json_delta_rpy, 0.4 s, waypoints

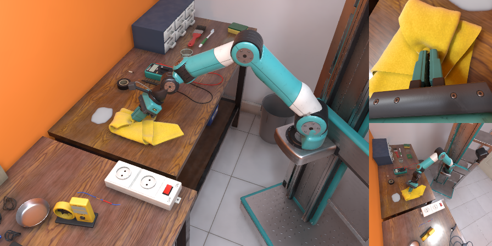R 791 -401 785, 72 -5 -69, -7 -100 0, 4. Camera 950 509 1632, -26 -67 -70, -93 37 -1

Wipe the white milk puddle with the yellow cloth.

{"arm": {"position": {"x": 38.7, "y": -43.8, "z": -2.3}, "rotation": {"roll": -0.1, "pitch": -0.2, "yaw": -0.7}, "grip": 0.02}}
